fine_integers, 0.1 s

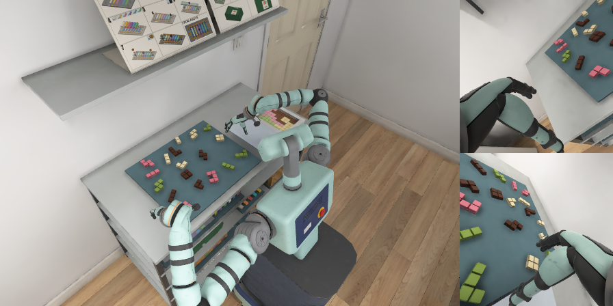R 518 -157 136, 0 0 -100, 82 57 0, 81, tips 13 -10 103, 18 89 104, 3 90 105. L 336 419 197, 0 0 -100, -100 -10 0, 81, tips 13 10 103, 18 -89 104, 3 -90 105. Base. Camera -158 653 1134, 45 -50 -74, -73 -69 3
51842,-15708,13632,-14637,-27795,-39,8060,1262,-1035,10330,1782,8900,10427,339,8964,10528,33601,41911,19693,-23271,21100,-13,8060,1278,1032,10332,1779,-8904,10426,344,-8953,10525,0,0,0

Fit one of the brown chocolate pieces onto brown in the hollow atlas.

52023,-15113,13449,-14329,-27940,-25,8060,1258,-1031,10331,1784,8896,10429,338,8862,10529,33721,41883,19650,-23275,21102,1,8060,1278,1032,10332,1779,-8904,10426,344,-8953,10525,1,-8,1
